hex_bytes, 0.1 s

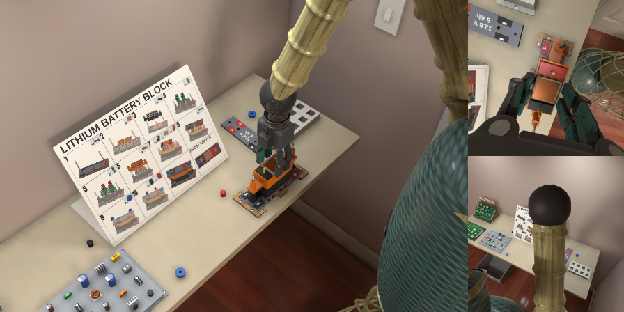R 102 1006 882, 1 100 1, 71 0 -71, 53. Camera 1964, 0 75 67, 100 0 0

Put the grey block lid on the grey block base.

8107F075F7FC7FF7C8870
